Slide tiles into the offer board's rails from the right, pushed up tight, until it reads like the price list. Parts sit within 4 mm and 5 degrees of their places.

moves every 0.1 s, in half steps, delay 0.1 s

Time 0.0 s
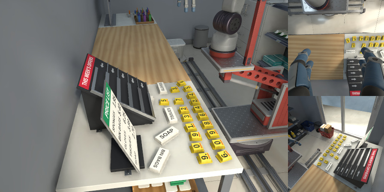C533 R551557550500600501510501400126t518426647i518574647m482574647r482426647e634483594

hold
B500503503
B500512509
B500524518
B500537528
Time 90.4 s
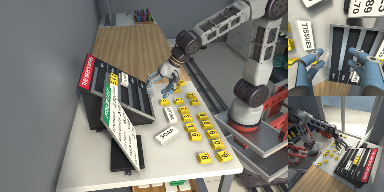C533 R509625451452588504414454478065t518460647i518541647m482541647r482460647e624545483

R571520413520500483500
R571522413520500483500
R572520414520502483500
R572520414520502483500
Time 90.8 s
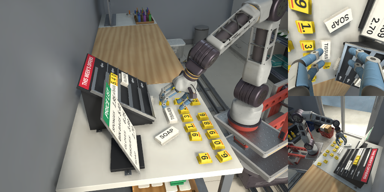C533 R525629433462591518410467472065t518460647i518541647m482541647r482460647e620546478

R572520414517500483500
R573522413517500483500
R572522414517500483500
R571522413516500485500
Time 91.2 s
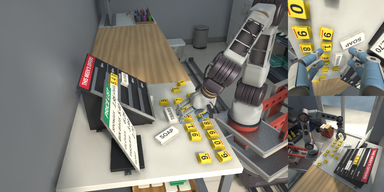C533 R540633416472591531407482469065t518460647i518541647m482541647r482460647e615548466

R571520413515500486500
R571524416513500488500
R568528422512500489500
R551530441508500491500
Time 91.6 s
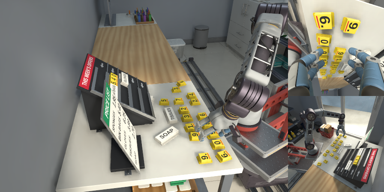C533 R556638398480589541405494468065t518460647i518541647m482541647r482460647e611553451

R530530463505502494500
R513518485
R504508495
hold
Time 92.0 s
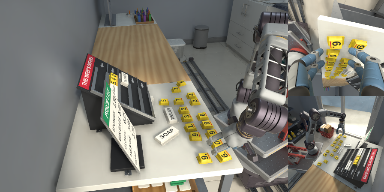C533 R564643389485587546405500469065t518460647i518541647m482541647r482460647e610557441

hold
R499514502t500502500i500498500m500498500r500502500
R497528503498502499500t500505500i500495500m500495500r500505500
R499528502t500509500i500491500m500491500r500509500
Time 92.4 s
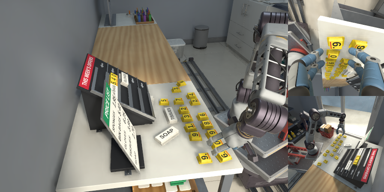C533 R564644389485588546405500469064t518460647i518540647m482541647r482460647e610557441

R498518499500502500500t500510500i500489500m500489500r500511500
R500510500t500511500i500488500m500489500r500512500
Rt500511500i500488500m500488500r500512500
Ri500489500m500488500r500511500
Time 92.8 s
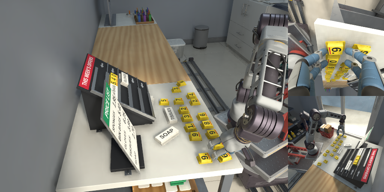C533 R563649389486588546405500470042t518471647i518530647m482530647r482471647e609558440

Rt500502500i500498500m500495500r500505500
Rt500500499i500500499m500495500r500504500
Rt500507498i500492497m500495498r500505498
Rt500512497i500485496m500489496r500511496
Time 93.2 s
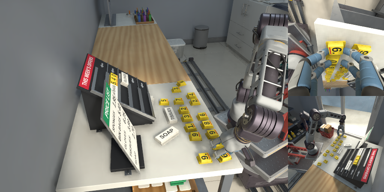C533 R563649389486588546405500470034t518476647i518525647m482521647r482480647e609557440

R500496500t500514496i500480494m500486494r500514494
R500490500
R497476503t500513496i500479494
R491462511r500503500
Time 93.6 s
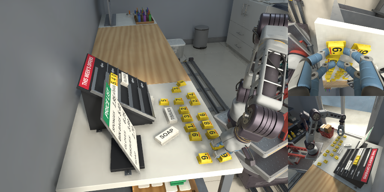C533 R563648389486588546405500470031t518478647i518524647m482507642r482493641e609557440

R474450533499502504500i500480494m500498500r500502500
R459446557499502507500
R447456573499502510500
R440470581499504510500
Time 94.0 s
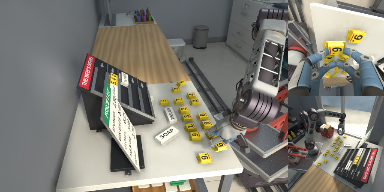C533 R558638396484588545404497471031t518477647i518524647m482507642r482493642e610554447

R436480585501504511500
R435482587499504513500
R435484587499504513500
R436484585498504514500
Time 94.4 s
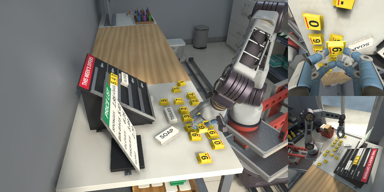C533 R545633413478587545404490474031t518477647i518524647m482507642r482493642e611550458

R436484585498504514500
R438484586498504514500
R435484587498504514500
R436484585498504514500
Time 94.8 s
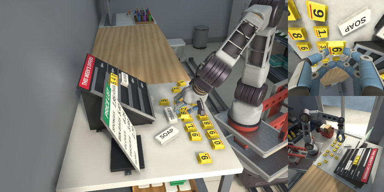C533 R531630431472585544405480477031t518477647i518524647m482507642r482493642e613548468

R436484585498506517500
R438484586498504517500
R436484585498504514500
R436484585498504514500
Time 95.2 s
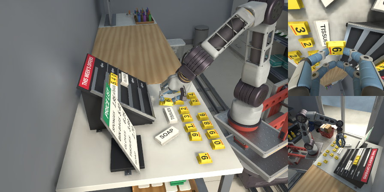C533 R518627450464582544407470481031t518477647i518524647m482507642r482493642e614547474

R436484585497504516500
R437482588497504516500
R435484587498504514500
R436484585498504514500
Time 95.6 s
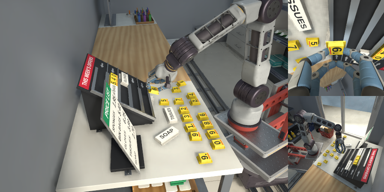C533 R504623468457580543410460484031t518477647i518524647m482507642r482493642e614546478

R436484585498504514500
R436484585497504513500
R436484585497502513500
R436484585498502511500
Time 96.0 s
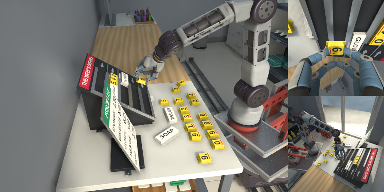C533 R491620486452576543413452488031t518477647i518524647m482507642r482493642e610547480

R435488584498502511500
R434494578499502510500
R447502557499502507500
R463510534499502504500
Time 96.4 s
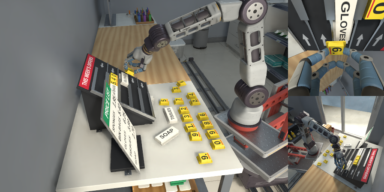C533 R477617504447573542417445490031t518477647i518524647m482507642r482493642e602549483

R480508514
hold
hold
hold
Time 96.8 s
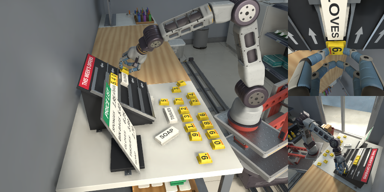C533 R472619508446573542418444491031t518477647i518524647m482507642r482493642e597550484

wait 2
R493508502502500501500
R487516502
R487518499
R491512498
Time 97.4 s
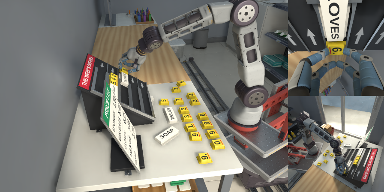C533 R470620508445572543418443491031t518477647i518524647m482507642r482493642e596550484

R498508493
R502504489
R503502481
R504502471
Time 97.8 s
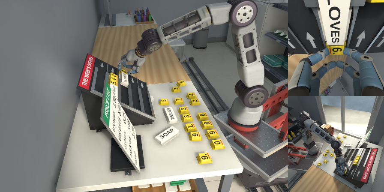C533 R470622507445572543418443491031t518478647i518524647m482507642r482493642e595551484

R504502461
R504502453
R505502449
R505502446
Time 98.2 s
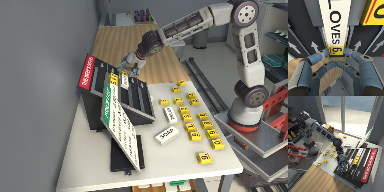C533 R470622500445572543418443491031t518478647i518524647m482507642r482493642e595551482

R505502451
R503502460
R501502477
hold
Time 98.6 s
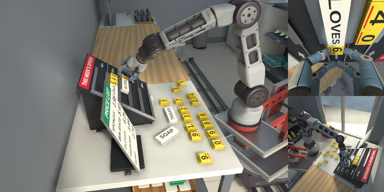C533 R472622490445572543418443491031t518478647i518524647m482507642r482493642e596551479

hold
hold
R500500497t500507498i500490497m500499499r500501499
R500500494t500499500i500499500m500499500r500501500
R501500496i500501500m500501500r500499500
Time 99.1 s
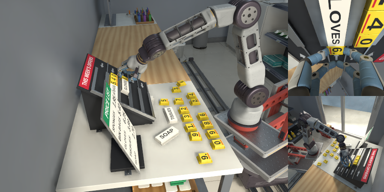C533 R472622489445572543418443491031t518478647i518524647m482507642r482493642e596551479

hold
Rt500499500i500501500m500502500r500498500
R503496500
R517488499t500495500i500504500m500506501r500494501
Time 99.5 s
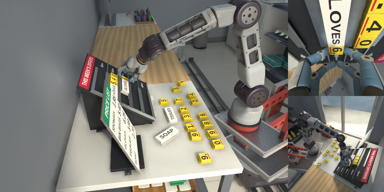C533 R472622488445572543418443491035t518476647i518526647m482508642r482492642e596551479

R535480493500500497500t500493500i500508500m500516503r500484503
R563486483498500490500t500491499i500510499m500520503r500479503
R584502470497498482500t500490500i500510499m500521503r500479503
R595518461497498476500t500490500i500510500m500518502r500482502
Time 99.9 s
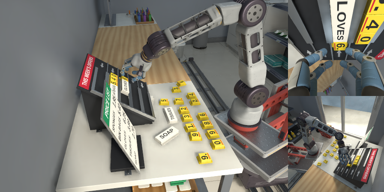C533 R479619486447574542417445491049t518469647i518533647m482521645r482479645e602549479

R595530458497498473500i500506500m500512501r500488501
R593536457497500470500t500497499m500507500r500493500
R593536457496500468500i500499500r500496500
R593538457495498466500m500502500
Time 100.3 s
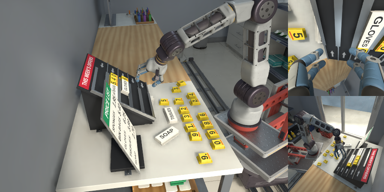C533 R499624478460583540409461491067t518459647i518542647m482539647r482462646e611547480

R593538457495498466500
R593538457496498468500
R592538455495498469500
R591540457495500472500
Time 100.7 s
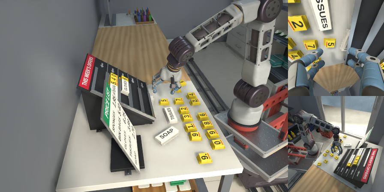C533 R519632469480590537402482490066t518459646i518541647m482540647r482460647e615546479

R585544460495500475500
R563542470496500483500
R537536482496500489500
R517522493
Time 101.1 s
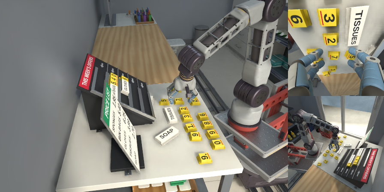C533 R537641461494594535401498490066t518459646i518541647m482540647r482460647e618546479

R505508497
hold
hold
R500514500500498500500t500502501i500498500m500498500r500502500
